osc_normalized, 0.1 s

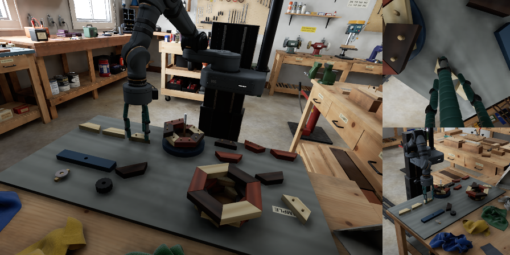R 456 -232 48, 0 0 -100, 99 14 0, 68. Base. Camera 1058 161 459, -85 -26 -47, -33 94 8

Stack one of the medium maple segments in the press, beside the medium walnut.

[-0.001, 0.001, -0.033, -0.006, 0.004, 0.000, 0.33, 0.000, 0.000, 0.000]
